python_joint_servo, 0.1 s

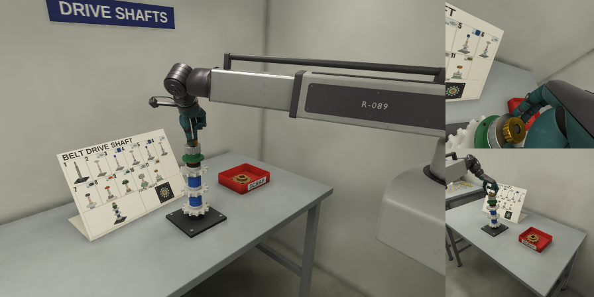R joints -36 94 176 -37 -86 68, 670 313 302, -5 -10 -99, 83 -56 1, 40, tips 15 20 122, 24 75 123, 7 75 123, -8 30 72, -17 30 63. Torso joints 693. Base. Camera -82 680 560, 79 -51 -33, -55 -84 -1
arm.servo_j([-0.622, 1.646, 0.176, -0.650, -1.503, 1.182])
arm.gripper.move(0.040)
arm.move_thumb(0.015, 0.020, 0.122)
arm.move_index(0.024, 0.075, 0.123)
arm.move_middle(0.007, 0.075, 0.123)
arm.move_ring(-0.008, 0.030, 0.072)
arm.move_little(-0.017, 0.030, 0.063)
torso.move(0.693)
base.move(0.000, 0.000, 0.000)

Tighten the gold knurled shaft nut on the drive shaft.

arm.servo_j([-0.574, 1.653, 0.128, -0.502, -1.215, 0.763])
arm.move_index(0.024, 0.074, 0.123)
arm.move_middle(0.006, 0.075, 0.123)
arm.move_ring(-0.008, 0.031, 0.075)
arm.move_little(-0.018, 0.032, 0.069)
